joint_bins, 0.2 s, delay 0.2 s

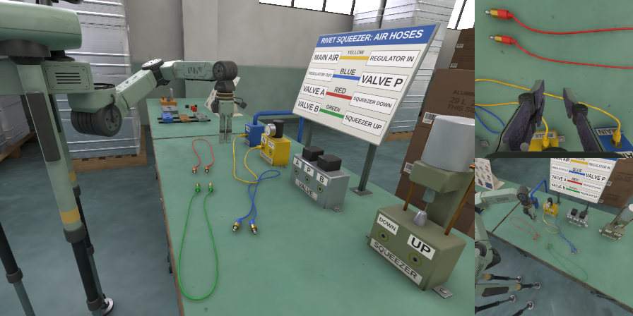R joints -45 110 78 113 67 93 -53, 639 -115 94, 1 0 -100, 30 95 0, 30. Torso joints 582. Base. Camera 172 -899 382, 52 76 -38, 83 -55 4

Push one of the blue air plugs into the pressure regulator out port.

133 130 126 135 125 126 34 63 128 128 128 128
